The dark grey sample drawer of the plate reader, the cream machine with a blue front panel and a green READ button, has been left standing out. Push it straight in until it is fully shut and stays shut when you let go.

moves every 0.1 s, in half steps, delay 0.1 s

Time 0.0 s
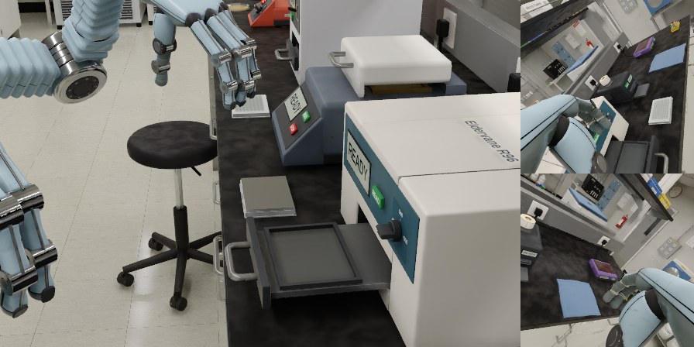C525 R455559347500600500576500435108t516523626i525655627m507655627r489656622l472656603e360524335 L481570466500600500424500565108t516477626i525345627m506345627r489344622l472344603e424582527

hold
L500506494501496503500
L502520484502492505500
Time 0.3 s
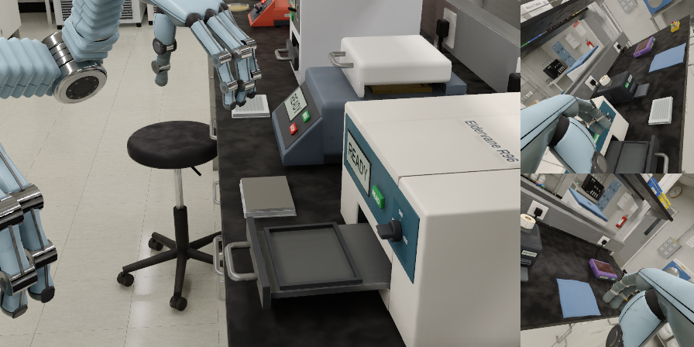C525 R455559347500600500576500435108t516523626i525655627m507655627r489656622l472656603e360524335 L481571465499600500423499564108t516477626i525345627m506345627r489344622l472344603e424582527

R498500499 L498536473505488509500
L488548467505482513500
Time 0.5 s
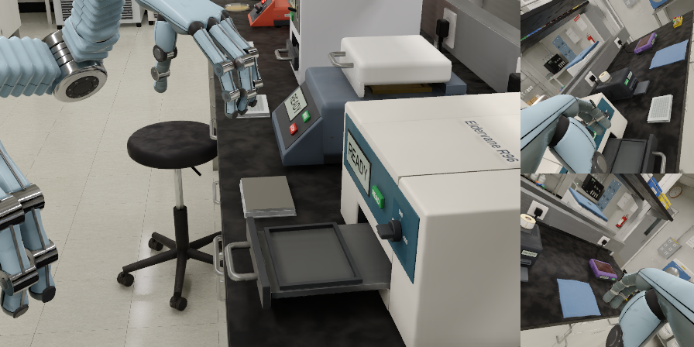C525 R455559347500600500576500435108t516523626i525655627m507655627r489656622l472656603e360524335 L481575463496600502420495560108t516477626i525345627m506345627r489344622l472344603e424581527

L474558463506476516500
L465562464506474518500
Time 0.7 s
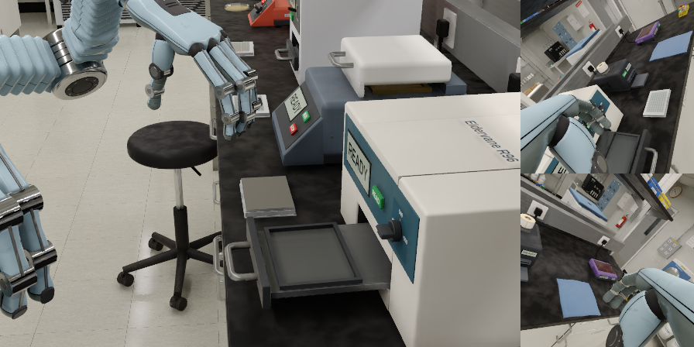C525 R455559347500600500576500435108t516523626i525655627m507655627r489656622l472656603e360524335 L478581459490599504416489553108t516477626i525345627m506345627r489344622l472344603e424580528

L460564466506474518500
L457564469508474518500
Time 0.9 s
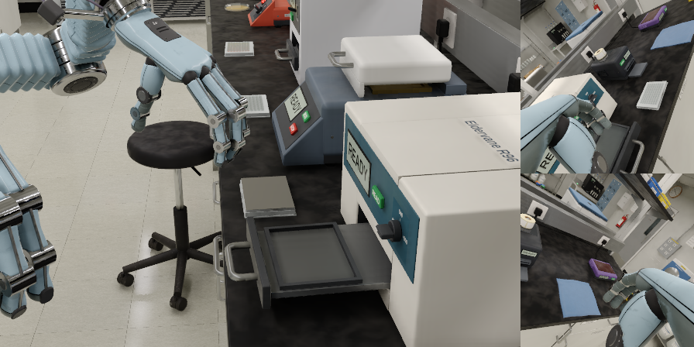C525 R455559347500600500576500435108t516523626i525655627m507655627r489656622l472656603e360524335 L474588455482598505412482544108t516477626i525345627m506345627r489344622l472344603e425579528

L457564473507476520500
L459564474505476519500
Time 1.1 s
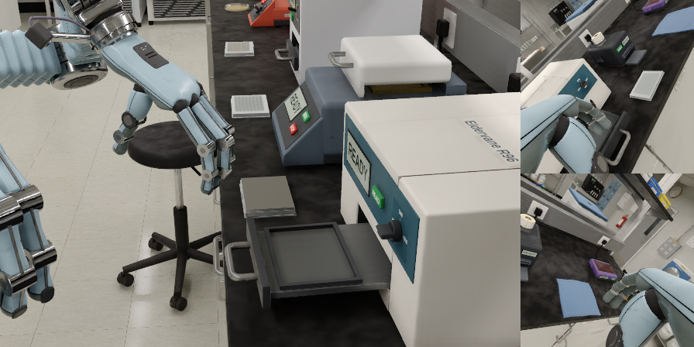C525 R455559347500600500576500435108t516523626i525655627m507655627r489656622l472656603e360524335 L468595452475597506410474535108t516477626i525345627m506345627r489344622l472344603e426576527

L465568475506474518500
L471570477508474518500
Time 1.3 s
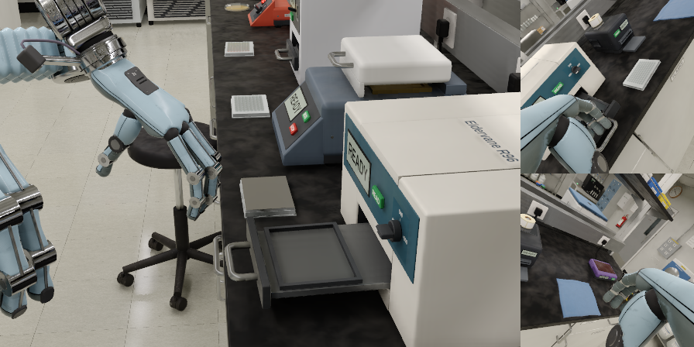C525 R455559347500600500576500435108t516523626i525655627m507655627r489656622l472656603e360524335 L464603449468595505409468525108t516477626i525345627m506345627r489344622l472344603e428574526

L480568481506476518500
L491564485504478517500
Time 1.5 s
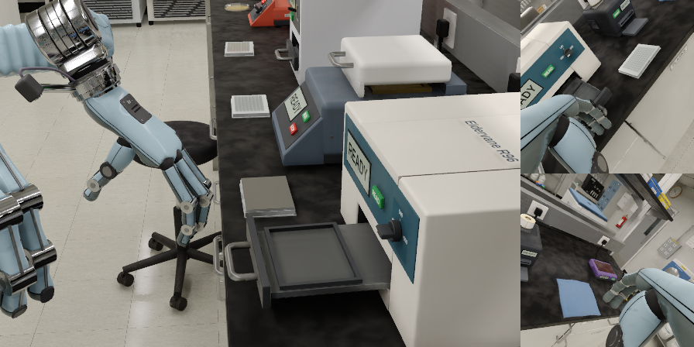C525 R455559347500600500576500435108t516523626i525655627m507655627r489656622l472656603e360524335 L461610447461592505409461515108t516477626i525345627m506345627r489344622l472344603e430571524

L502554490505480515500
L508540492504486510500
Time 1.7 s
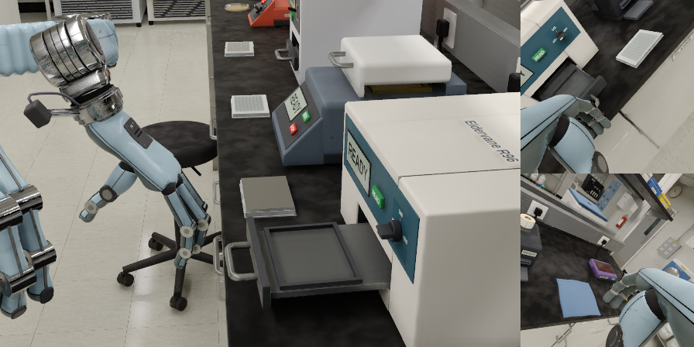C525 R455559347500600500576500435108t516523626i525655627m507655627r489656622l472656603e360524335 L461617446455589503411455507108t516477626i525345627m506345627r489344622l472344603e433570521

L509524495502492505500
hold
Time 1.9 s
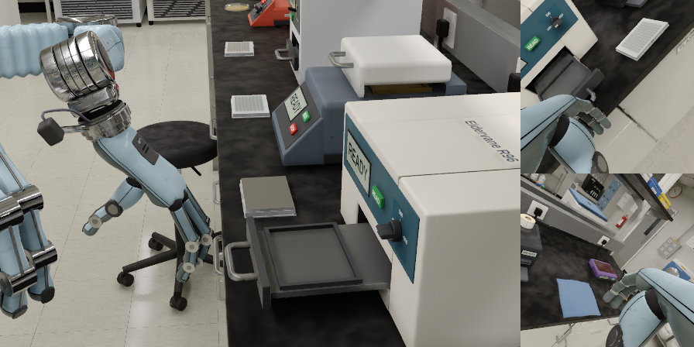C525 R455559347500600500576500435108t516523626i525655627m507655627r489656622l472656603e360524335 L462620445453588503412453504108t516477626i525345627m506345627r489344622l472344603e434571520

hold
hold
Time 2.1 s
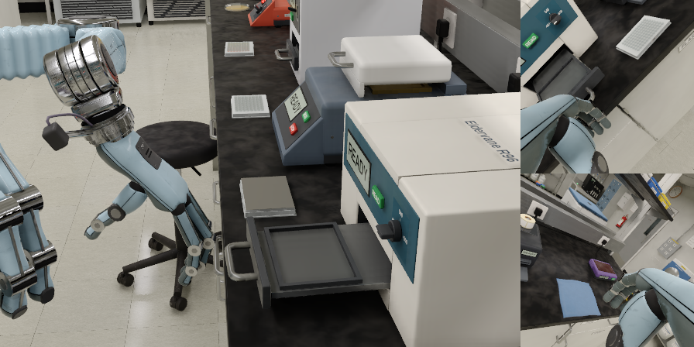C525 R455559347500600500576500435108t516523626i525655627m507655627r489656622l472656603e360524335 L462620445453588503412453504108t516477626i525345627m506345627r489344622l472344603e434571520

hold
L508504501
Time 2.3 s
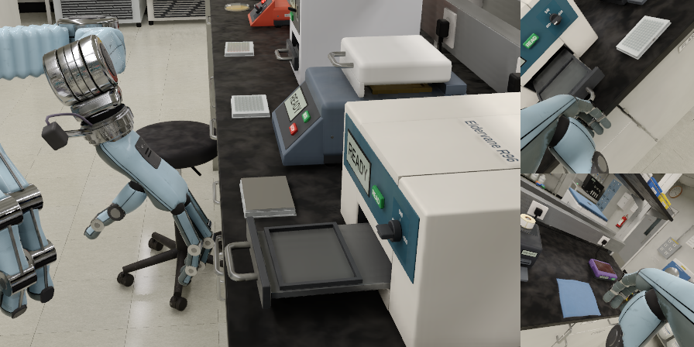C525 R455559347500600500576500435108t516523626i525655627m507655627r489656622l472656603e360524335 L462620445453588503412453504108t516477626i525345627m506345627r489344622l472344603e434571520

L520508504
L531510504
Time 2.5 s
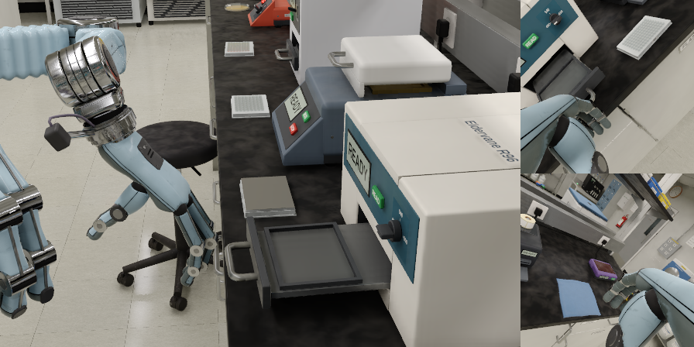C525 R455559347500600500576500435108t516523626i525655627m507655627r489656622l472656603e360524335 L464621446453588503412453504108t516477626i525345627m506345627r489344622l472344603e434572520

L540508504
L552504506
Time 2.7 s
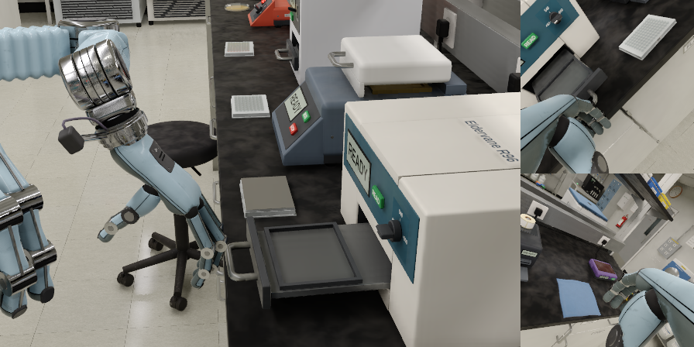C525 R455559347500600500576500435108t516523626i525655627m507655627r489656622l472656603e360524335 L469622446453588503412452504108t516477626i525345627m506345627r489344622l472344603e435572519

L560500508
L570498510
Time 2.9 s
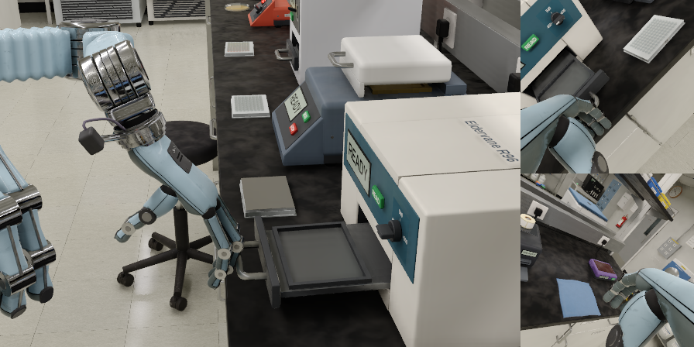C525 R455559347500600500576500435108t516523626i525655627m507655627r489656622l472656603e360524335 L475622447452588503412452504108t516477626i525345627m506346628r489344622l472344603e436573518

L575500512
L580500512m500498499
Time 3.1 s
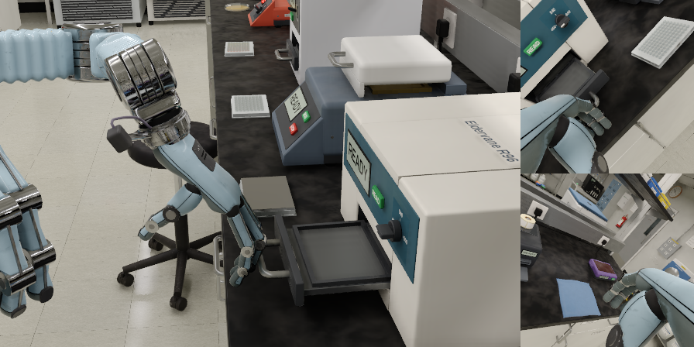C525 R455559347500600500576500435108t516523626i525655627m507655627r489656622l472656603e360524335 L483622448452588503412452504108t516477626i525345627m507346628r489344622l472344603e437573516

L578500511
L572500510
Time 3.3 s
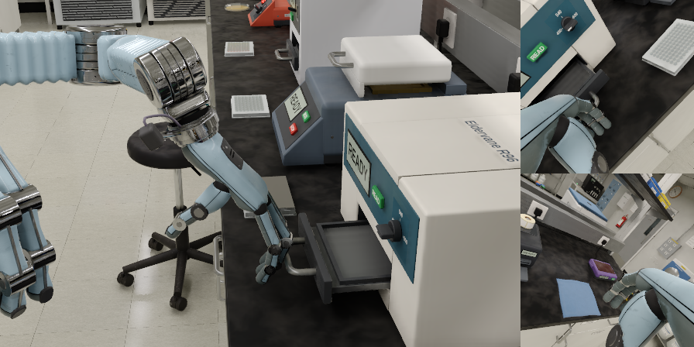C525 R455559347500600500576500435108t516523626i525655627m507655627r489656622l472656603e360524335 L492622449452588503412452504108t516477626i525345627m507346627r489344622l472344603e439574513

L563500509
L553498507
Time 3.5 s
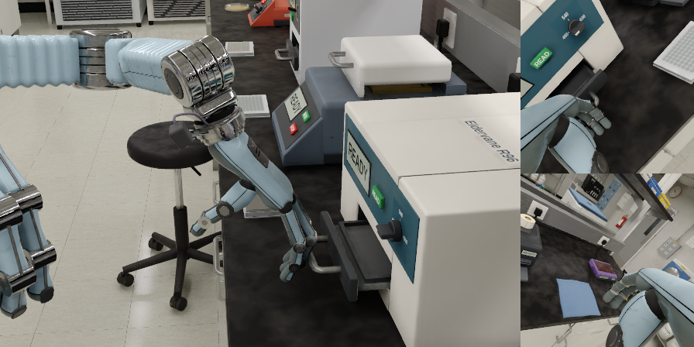C525 R455559347500600500576500435108t516523626i525655627m507655627r489656622l472656603e360524335 L499622450452588503412452504108t516477626i525345627m507345627r489344622l472344603e441575510

L541498506
L531500504m500498499
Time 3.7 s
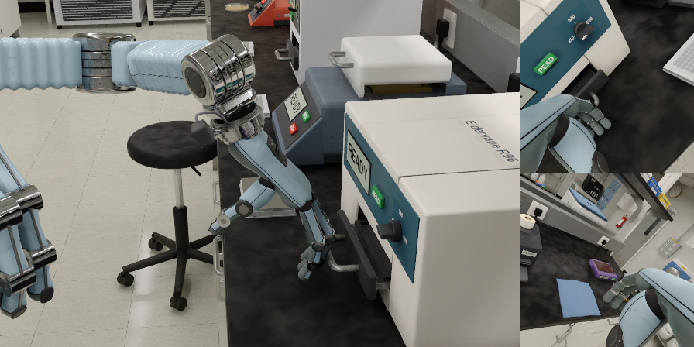C525 R455559347500600500576500435108t516523626i525655627m507655627r489656622l472656603e360524335 L504622451452588503412452504108t516477626i525345627m507345627r489344622l472344603e443575508

L523500503
L514500502
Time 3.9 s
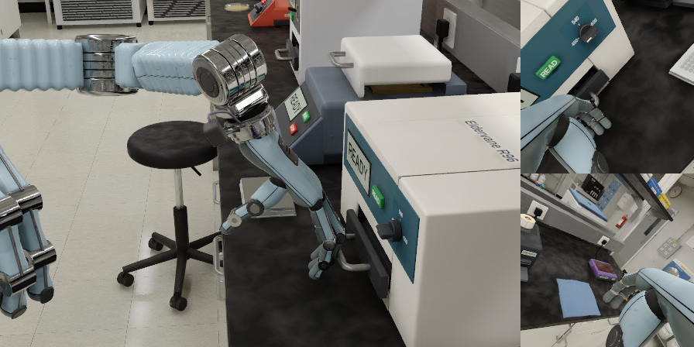C525 R455559347500600500576500435108t516523626i525655627m507655627r489656622l472656603e360524335 L506622451452588502412452504108t516477626i525345627m507347628r489345623l472344603e444575507

L512500503m499496499
Lm499494499r500498499
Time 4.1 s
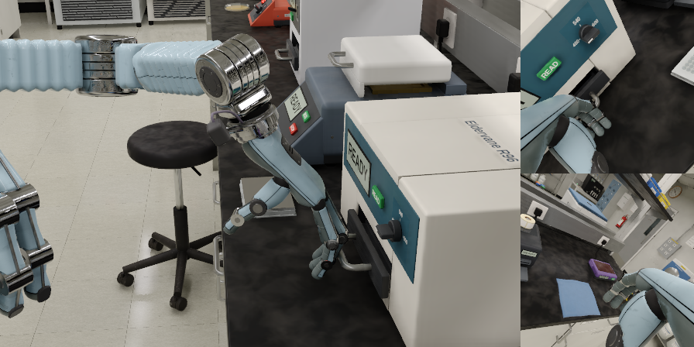C525 R454558347500600500576500435108t516523626i525655627m507655627r489656622l472656603e360524335 L507622451453588503412452504108t516477626i525345627m507349628r489347624l472344603e444576506

Lm499493498
Lm499492498r500496498
Lm499491497r500495498
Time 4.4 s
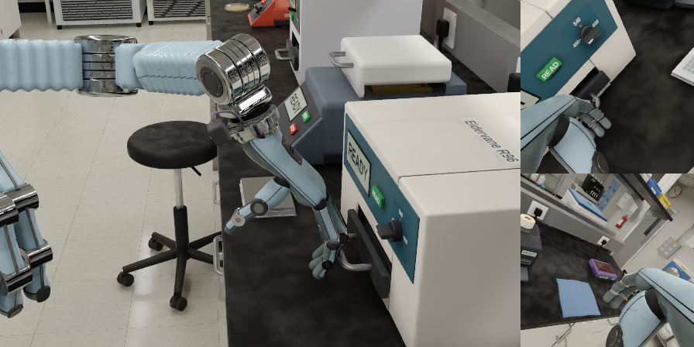C525 R454559347500600500576500435108t516523626i525655627m507655627r489656622l472656603e360524335 L507622451453588503412453504108t516477626i525345627m507348629r489347624l472344603e444576506

L506500502
L487498499m499490496r499494497
L465494496
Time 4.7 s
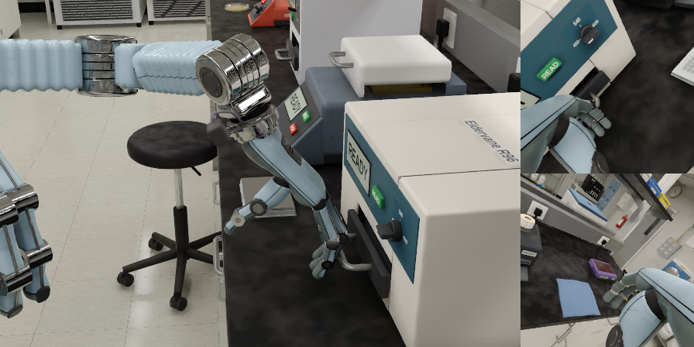C525 R455559347500600500576500435108t516523626i525655627m507655627r489656622l472656603e360524335 L506622451453588503412453504108t516477626i525345627m507346628r489345623l472344603e443575507

L436480493r500499499
L416462489m500503501r500502501
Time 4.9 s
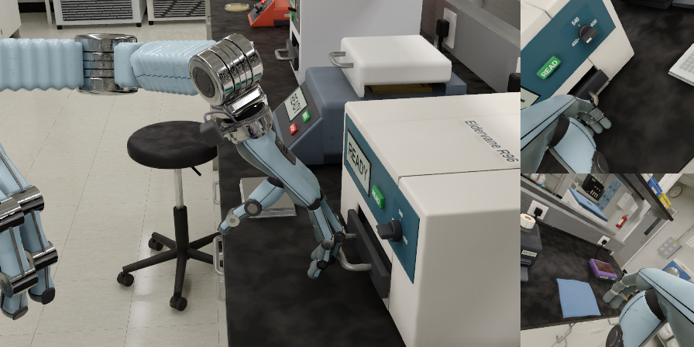C525 R456559347500600500576500435108t516523626i525655627m507655627r489656622l472656603e360524335 L502621451453588502412453504108t516477626i525345627m506339625r488341621l472344603e441574510

L418450488m501506502
L430444490499500502500r500502501
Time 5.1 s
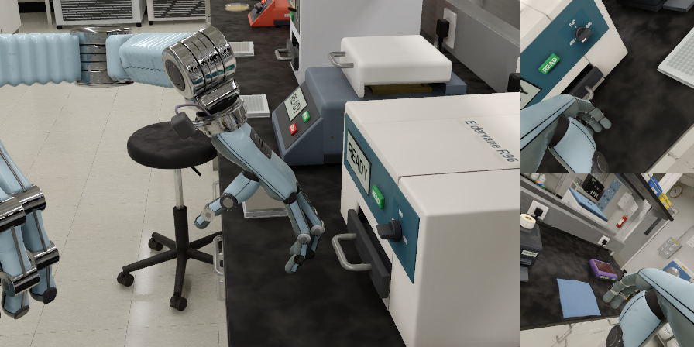C525 R455559347500600500576500435108t516523626i525655627m507655627r489656622l472656603e360524335 L493616449454589502411454504108t516477626i525345627m506340626r488342621l472344603e439571514

L451450493
L467464495
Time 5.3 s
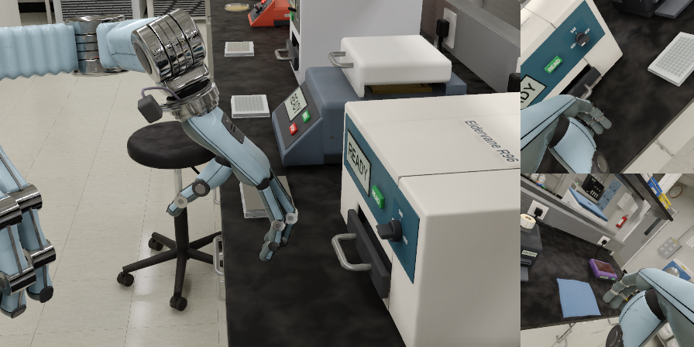C525 R455559347500600500576500435108t516523626i525655627m507655627r489656622l472656603e360524335 L486610448454589502411454504108t516477626i525345627m507344627r488343622l472344603e439567515

L484480498
hold
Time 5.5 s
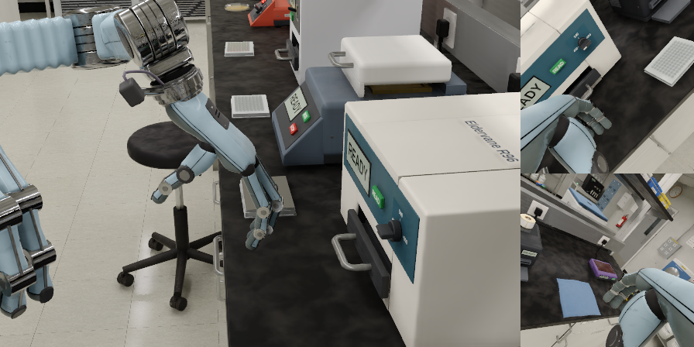C525 R455559347500600500576500435108t516523626i525655627m507655627r489656622l472656603e360524335 L483607448454589502411454504108t516477626i525345627m507344627r488344622l472344603e439566515

hold
hold
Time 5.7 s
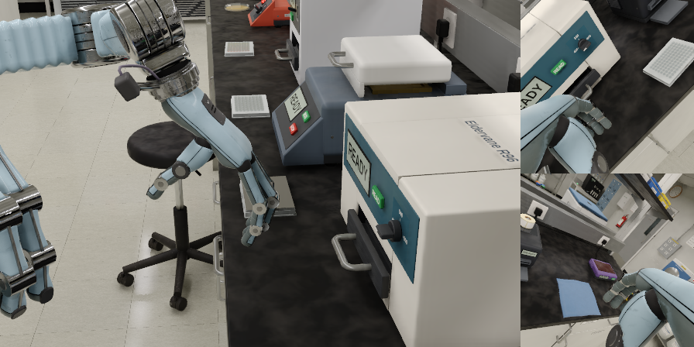C525 R455559347500600500576500435108t516523626i525655627m507655627r489656622l472656603e360524335 L483607448453588502412453504108t516477626i525345627m507344627r488344622l472344603e439566515

hold
hold
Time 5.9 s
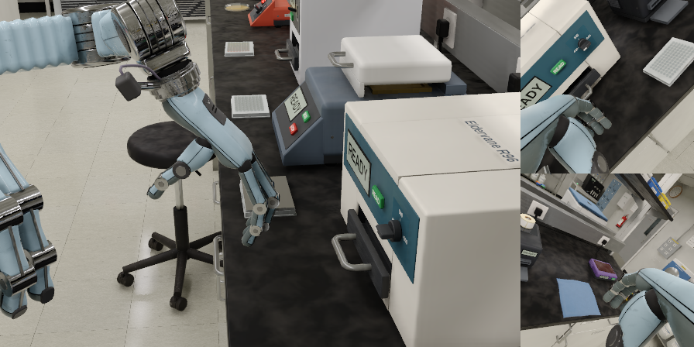C525 R455559347500600500576500435108t516523626i525655627m507655627r489656622l472656603e360524335 L483607448453588502412453504108t516477626i525345627m507344627r488344622l472344603e439566515

hold
hold
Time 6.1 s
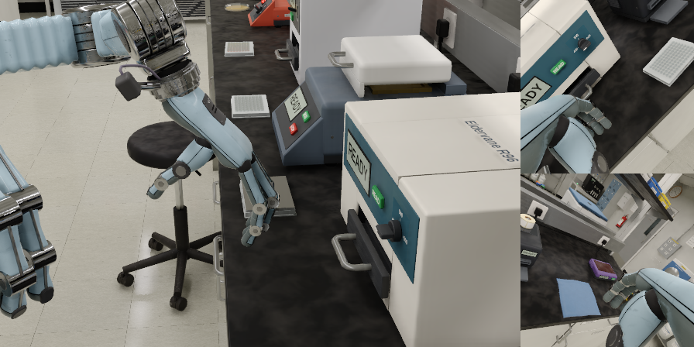C525 R455559347500600500576500435108t516523626i525655627m507655627r489656622l472656603e360524335 L483607448453588502412453504108t516477626i525345627m507344627r488344622l472344603e439566515

hold
hold
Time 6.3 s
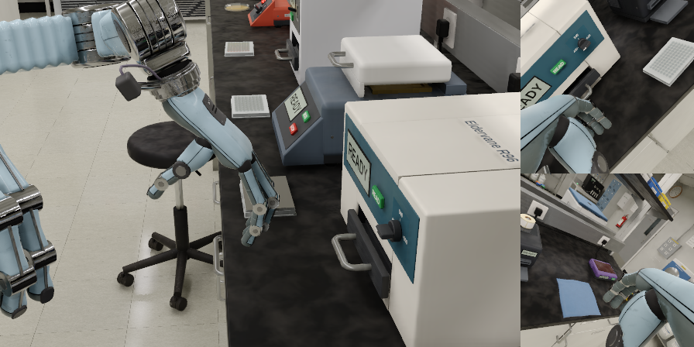C525 R455559347500600500576500435108t516523626i525655627m507655627r489656622l472656603e360524335 L483607448453588502412453504108t516477626i525345627m507344627r488344622l472344603e439566515

hold
hold
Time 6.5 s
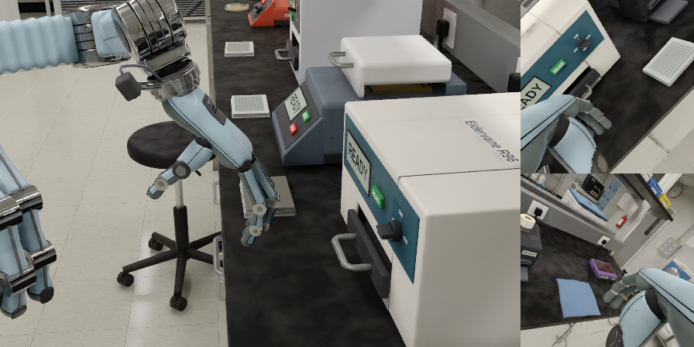C525 R455559347500600500576500435108t516523626i525655627m507655627r489656622l472656603e360524335 L483607448453588502412453504108t516477626i525345627m507344627r488344622l472344603e439566515

done
